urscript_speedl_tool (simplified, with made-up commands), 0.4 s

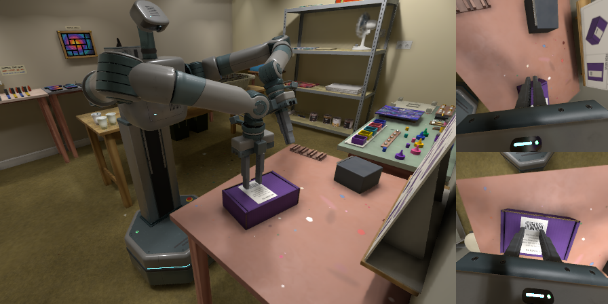R 67 433 635, 0 100 0, 86 0 52, 40. L 217 352 778, 26 87 -43, 45 -50 -74, 6. Base. Camera 524, -1 45 89, 100 3 0

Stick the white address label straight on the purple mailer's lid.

right: speedl(in_tool([0.019, 0.000, 0.043, 0.00, 0.00, 0.00]), a=5)
right: rq_move(176)
left: speedl(in_tool([0.000, 0.000, 0.000, 0.00, 0.00, 0.00]), a=5)
left: rq_move(239)
set_base([0.000, 0.000, 0.000])
